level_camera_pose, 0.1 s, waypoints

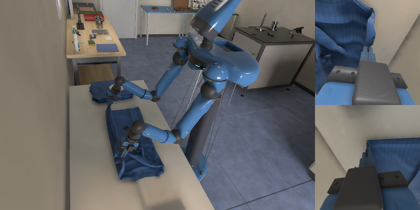R -282 976 1255, -36 92 -12, 88 38 30, 3. L -109 957 765, -36 93 -12, -88 -38 -30, 3. Base. Camera 1061, 6 60 80, 99 -10 0
R430744564464592488588538530003 L473739441464593488412462470003 B500500500

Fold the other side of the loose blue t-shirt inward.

R433746565461591486586541529000 L477741443467594489411465469000 B501500500
